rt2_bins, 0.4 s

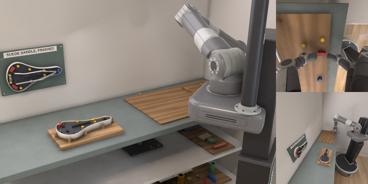R 137 -547 28, 0 0 -100, -82 57 0, 28, tips 0 -26 158, 30 123 159, 0 25 160, -30 125 157. Base. Camera -241 1350 803, 42 -83 -37, -89 -46 -1

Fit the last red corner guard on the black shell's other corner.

0 129 128 124 128 128 128 207 128 128 128 128 128 128 128 128 128 128 128 128 128 128 128
